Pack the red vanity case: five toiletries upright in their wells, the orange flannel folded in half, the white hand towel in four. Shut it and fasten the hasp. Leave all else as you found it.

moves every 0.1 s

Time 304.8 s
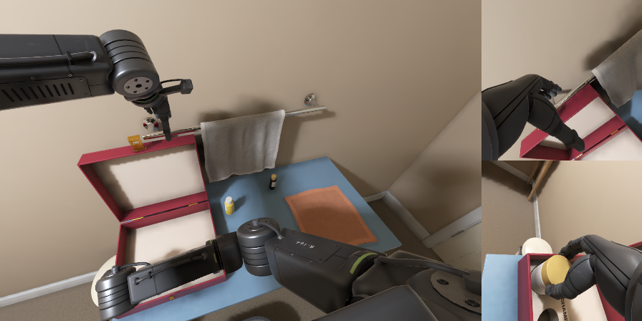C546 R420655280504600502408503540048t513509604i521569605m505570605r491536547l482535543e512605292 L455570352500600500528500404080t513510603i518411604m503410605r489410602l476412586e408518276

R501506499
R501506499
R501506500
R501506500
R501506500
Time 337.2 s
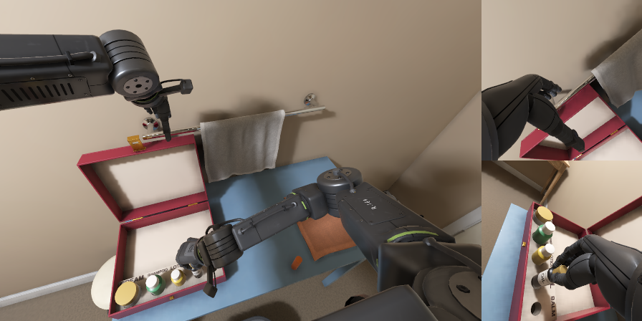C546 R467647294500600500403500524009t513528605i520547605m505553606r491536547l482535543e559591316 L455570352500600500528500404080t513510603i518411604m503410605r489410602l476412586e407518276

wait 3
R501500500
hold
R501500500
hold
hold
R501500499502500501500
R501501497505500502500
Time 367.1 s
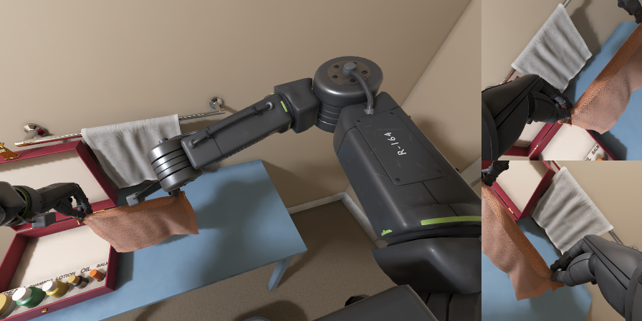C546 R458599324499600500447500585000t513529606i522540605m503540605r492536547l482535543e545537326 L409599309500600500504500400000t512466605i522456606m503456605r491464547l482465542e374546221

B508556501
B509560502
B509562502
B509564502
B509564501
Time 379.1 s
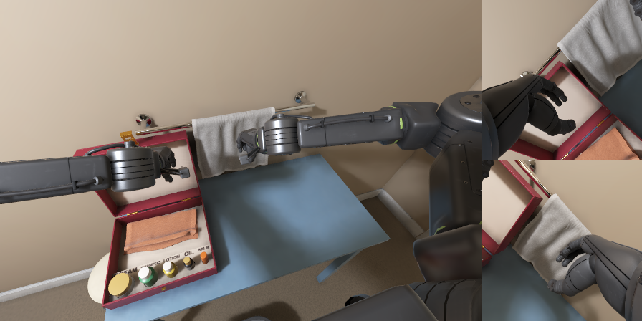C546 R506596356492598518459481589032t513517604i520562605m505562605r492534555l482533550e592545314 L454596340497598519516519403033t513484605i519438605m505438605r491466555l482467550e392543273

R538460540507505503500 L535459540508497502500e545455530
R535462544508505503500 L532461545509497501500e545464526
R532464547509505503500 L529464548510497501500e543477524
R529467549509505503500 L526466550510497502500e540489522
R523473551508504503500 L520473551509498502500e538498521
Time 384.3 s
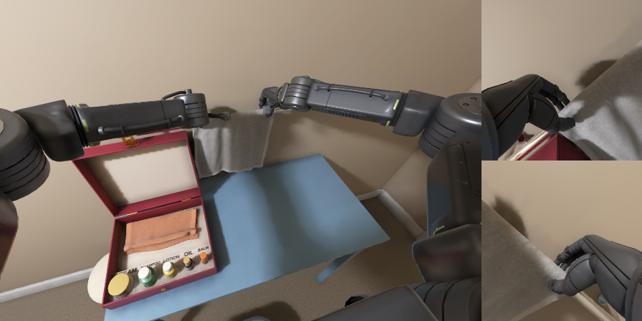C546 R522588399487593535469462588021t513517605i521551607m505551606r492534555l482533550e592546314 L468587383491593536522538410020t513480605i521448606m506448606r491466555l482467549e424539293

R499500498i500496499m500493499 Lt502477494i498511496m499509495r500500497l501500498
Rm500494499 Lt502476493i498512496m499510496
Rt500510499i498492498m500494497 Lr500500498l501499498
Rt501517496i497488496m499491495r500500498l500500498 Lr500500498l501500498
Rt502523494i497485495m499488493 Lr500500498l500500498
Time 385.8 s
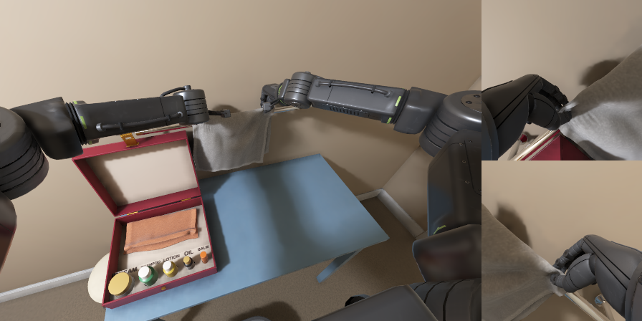C546 R521585400487593535469462587002t513526604i520541605m506542604r492534548l482534544e591545315 L468585384491593536522537410002t513469603i520454604m505455603r492464547l482465543e424539294

R499494501t501516495r499501499e499495500 L498493501t501486495m500504498
R499490500t501518494i497491496m498492497e499494500 L498489500t501486495
R499485499l500501499e500493499 L499485499t501485495i498507497m500505498
R500484498m499492496r500501499e500494499 L500484498
R500487497m500492496e499496500 L500488497i498508497m499506498
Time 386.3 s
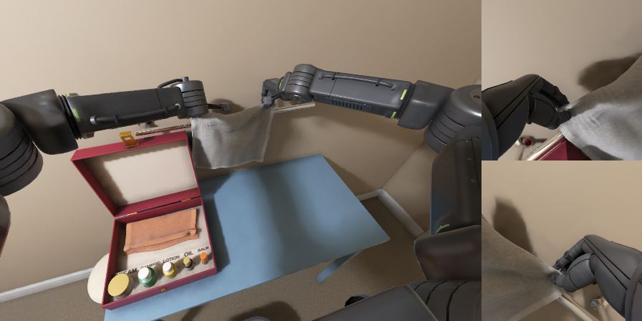C546 R522580399488593535469463588002t513526604i519540605m503541605r491536547l482535542e592543314 L468580383491593536522537410001t513468603i519454605m506454604r492464547l482465543e424536292

Re498498501
L499497498t502485494
Lm500506497
hold
hold
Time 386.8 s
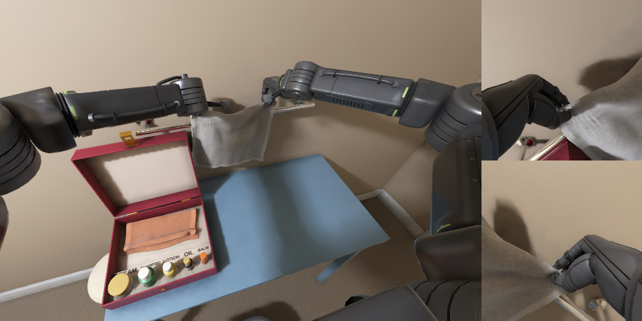C546 R522580399488593535469463588001t513526604i519540605m502540604r492536547l482535542e592542314 L468579383491593536522537410001t513469604i520454605m505455604r492464547l482465543e424535292

hold
Li498509497
hold
R499497498 L499497498501500500500
R500486497502500501500 L499486497502500501500t502484494m499507497
R501472496504500501500 L499472496504500501500
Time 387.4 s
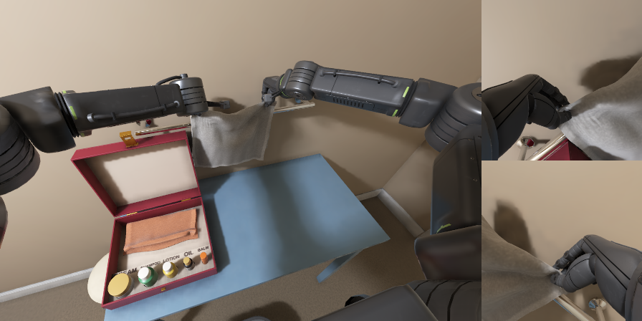C546 R522579399487593536469462587001t513526604i519540605m502540604r492536547l482535542e592542313 L468578383491592537521538410001t513469604i519455605m505455604r492464547l482465543e424535291

R502455495506500502500 L499455494506500501500e498478493
R502443494508500503500 L499443493508500502500t502483494e498473491
R503434494509500503500 L499434492509500502500e499470489
R503431493510500503500 L499431492510500502500e500471489
R504430493509500503500 L499431491510500502500i499510496e500472488
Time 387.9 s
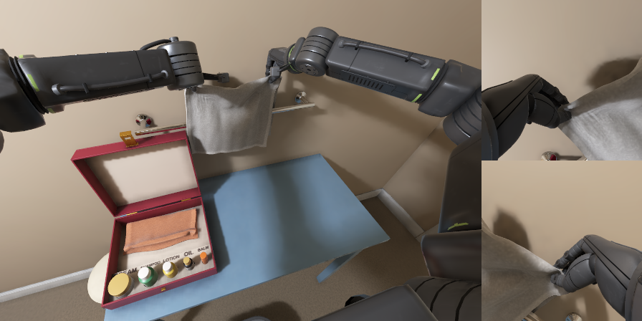C546 R523556398484588545471452583001t513526604i519540605m502540605r492536547l482535542e595536310 L468555382489588547520548415001t513468604i519454605m505455605r492464547l482465543e422524288

R504430491509500503500 L499431489510500502500e500473487
R505432485509500503500 L501432484509500502500i498510496m500508496e500473486
R508436477508500503500 L503436476508500502500t502483493e499473484
R513446467506499502500 L508446465506500502500e497473482
R518464461 L513464459503501501500e497472479
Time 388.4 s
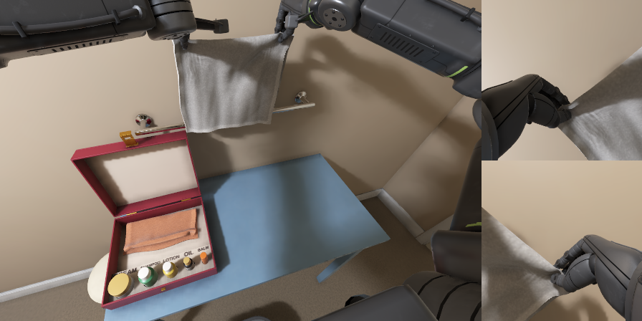C546 R526528392480581555473441576001t513527604i519541605m502540605r492536547l482535542e598530305 L469528375486581557519559421001t513468604i520455605m505455605r492464547l482465543e421512281

R519499469499498499500i498490496 L515500468498502500500e499482487
R518533483495497498500 L515534482494504499500e501499500
R515558497492496497500 L513558497491504499500e501515511
R512568504491496496500t501519494 L511567505491504498500e502523517
R511569505491496496500 L510568506491504498500e503527519
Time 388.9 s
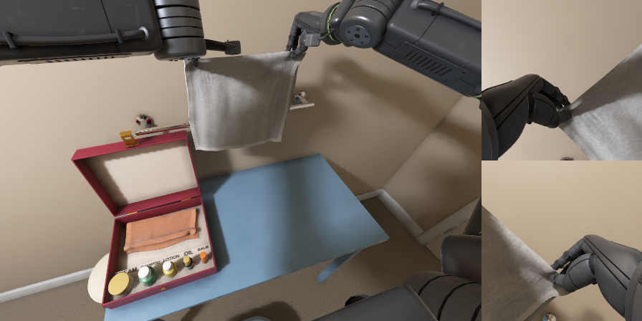C546 R533540385480584550469446578000t514526604i522539605m502540605r492536547l482535542e606535300 L475540368489585552515553417001t513468604i520455605m506455605r492464547l482465543e421511281

R511567503491496496500m502493496 L510567503491504498500
R512566502492496496500m502492496 L511566502491504498500
R511565503492496496500 L510566503491504499500
R510566506492497497500e499513504 L509566505491503498500
R507565507492497497500t500520493m498491495e496508506 L506565507492503498500
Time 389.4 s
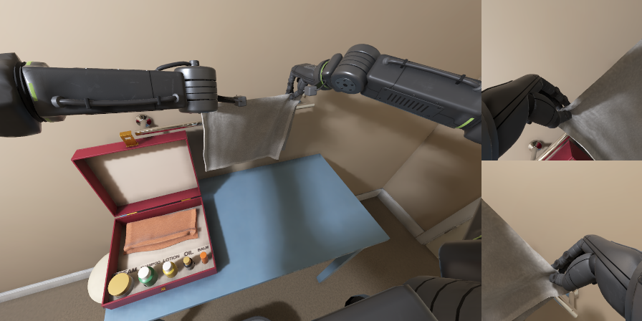C546 R537566387482590539462457582000t515526605i522539605m506540605r492536547l482535542e608543299 L480565370494590542512543410001t513468604i520455605m505455605r492464547l482465543e423525289

R504564508492498497500e492509511 L504564508492502498500
R502562508493498496500e489511514 L501563508492502499500
R499561509493499496500t500521493e485512518 L499561509492501499500
R498560509493500496500e482512520 L497560509492501499500
R498558506492500496500e482512519 L497558507492500499500
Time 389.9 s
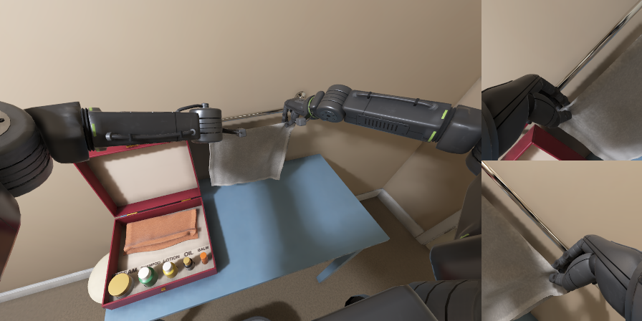C546 R539596391486595527458469585000t515526605i522539605m506539605r492536547l482535542e604548304 L481596374497595530510530405001t513469604i520455605m505455604r492464547l482465543e426539294

R499555500492500496500e484512516 L498555501492500499500
R501550490492500496500e489510510 L500551491491500499500
R504546480492500496500 L504547481491500499500
R508543469493500496500 L507544470492500499500
R510542462494500497500 L510542463494500499500
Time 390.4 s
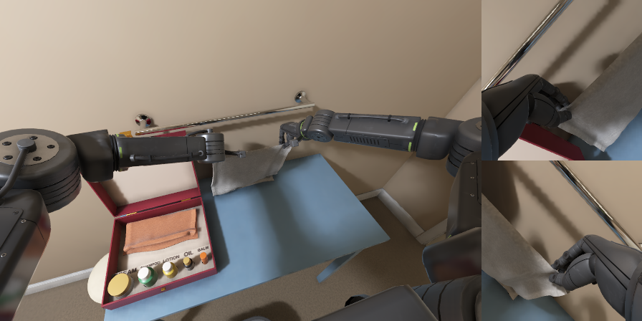C546 R540618386492598516456482588000t515526605i522539605m506539605r492536547l482535542e602552306 L483617369498598518511518402001t513469604i520455605m505456604r492464547l482465543e429550295

R512542458496500498500 L511542458495500499500e499519499
R512542456496500498500 L512542456496500500500
R512542455496500498500 L512542455496500500500
R512542455496500498500 L512542455496500500500
R512542455497500498500 L511542455496500499500
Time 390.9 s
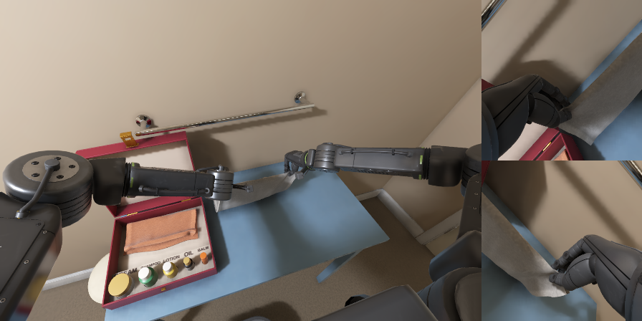C546 R545636369495599510456489589000t515526605i522539605m506539605r492536547l482535542e607559300 L488636352498599512511512401001t513469604i520455605m505456604r492464547l482465543e429560295

R512542455497500498500 L511542455496500499500
R513542455496500498500 L512542455496500499500
R512542455496500498500 L512543455495500500500
R513542455496500498500 L512542455495500500500
R512542455496500498500 L512542455496500500500e512532493
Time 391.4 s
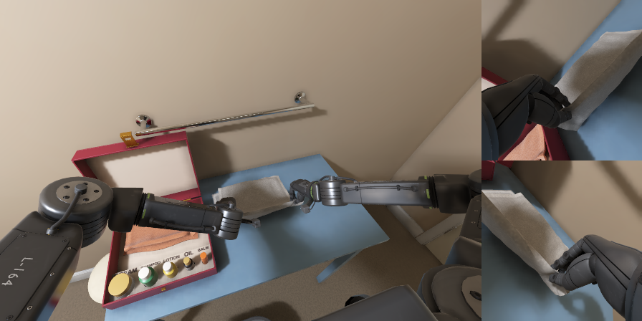C546 R551654350497600505456494590000t515526605i522539605m506539605r492536547l482535542e611566294 L493654333499600505511505401001t513469604i520455605m505456604r492464547l482465543e431574293

R513542455496500498500m498491495 L512542455496500499500e513530493
R512540456 L512540456496500499500e510537488
R512534457497500499500m498491495 L512534457e506538484
R511527460 L511527460
R509518464 L509519464499500500500
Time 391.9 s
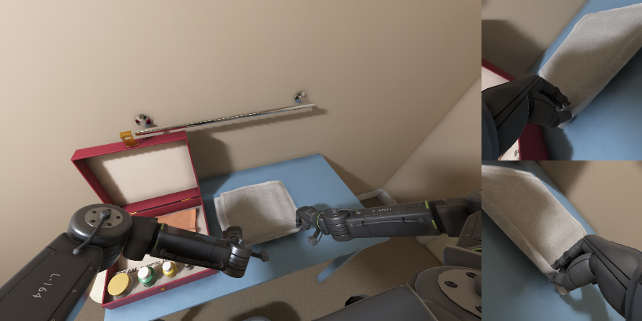C546 R556670332499600500456499590000t515526605i522539605m506539605r492536547l482535542e613571289 L498670316500600501511501401001t513469604i520455605m505456604r492464547l482465543e435588288

R508512471 L507513471
R505506481 L504507481
hold
L500500496
hold
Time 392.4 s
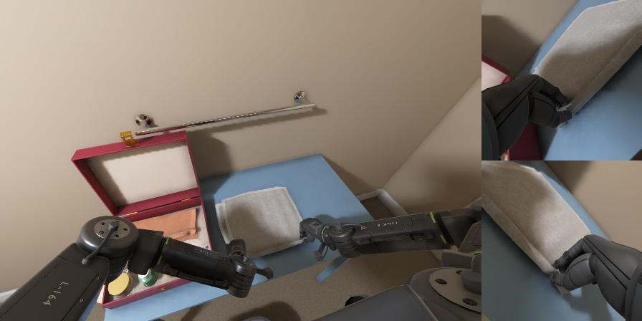C546 R558673325499600500456500590000t515526605i522539605m506539605r492536547l482535542e614572287 L500673308500600500511500401001t513469604i520455605m505456604r492464547l482465543e436592285

hold
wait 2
R500499499t499513496i498500500m499501499r500500501l501499502
Rt498498499i499514502m501515501r500499503l501498504
Rt497489499i499522501m500523500r500498507l501498505
R500498499t497486500i500522500m499519500r500499504l500499505
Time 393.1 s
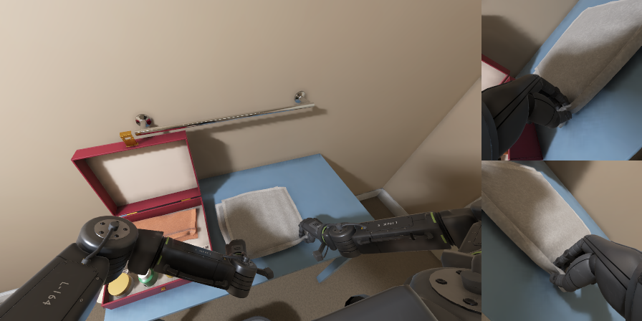C546 R558673325499600500456500590015t514524604i521551608m507552605r492534551l482533546e614572287 L500673308500600500511500401001t513469604i520456605m505456604r492464547l482465543e436592285

R499496499i499515498m499514500
R499486500t500496500m499506500r500500502
R497476501500499500500i499502499r500499502l500500501
R489466506500495500500r500500502
R479464510500489500500l500500501
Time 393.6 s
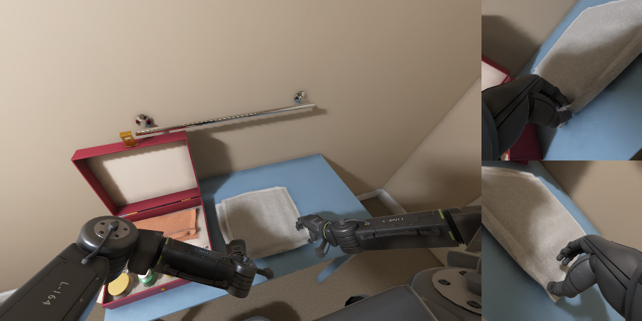C546 R557667326500600500455500589038t513514604i520565605m505565605r492534555l482533549e616568285 L500673308500600500511500401001t513469604i520456605m505456604r492464547l482465543e436592285

R468472515500483500500r500500501e494492514
R460484518500479500500e486500524
R455494521500477500500e478505533
R454499521500477500500e473505537
R454500520500476500500e468501541
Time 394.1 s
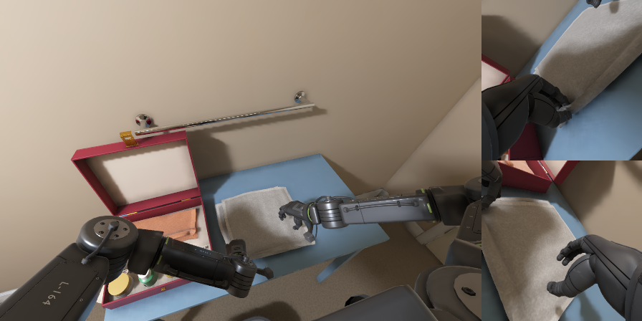C546 R541660334500600499431500573038t513514604i520565605m505565605r492534555l482533550e610568295 L500673308500600500511500401001t513469604i520456605m505456604r492464547l482465543e436592285

R454500520501476500500e463494544
R454499520501476500500e457488546
R454499520501476500500
R454500520500476500500
R454500521500476500500
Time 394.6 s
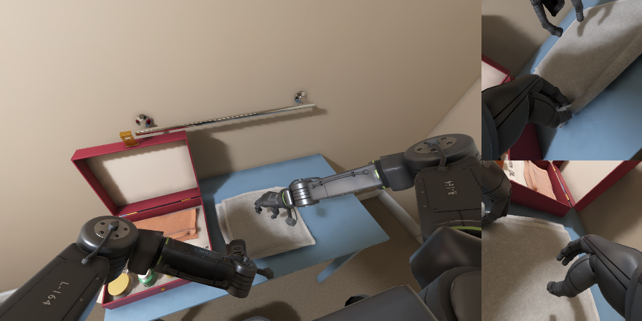C546 R524660341499600500412500548038t513514604i520565605m505565605r492534555l482533550e591563314 L500673308500600500511500401001t513469604i520456605m505456604r492464547l482465543e436592285

R454499522501477500500
R455498522501477500500e428485529
R454499521501477500500e435495519
R455503519500476499500e440508512
R456510517500479499500e445520506
